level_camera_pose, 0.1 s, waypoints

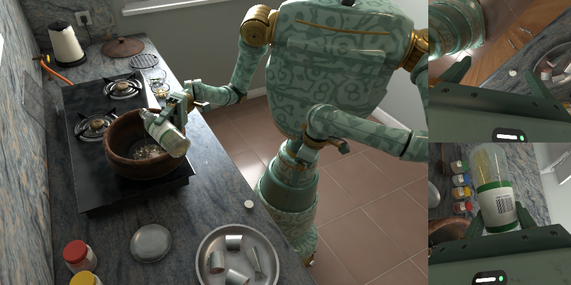R -147 542 602, -41 2 -91, 2 -100 -3, 59. L 282 692 585, -8 100 -4, -55 -8 -83, 110. Camera 1714, 1 70 72, 100 -1 0
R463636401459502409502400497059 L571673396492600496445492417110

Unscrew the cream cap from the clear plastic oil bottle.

R463635401459502409502400497055 L570673396492600496446492416110
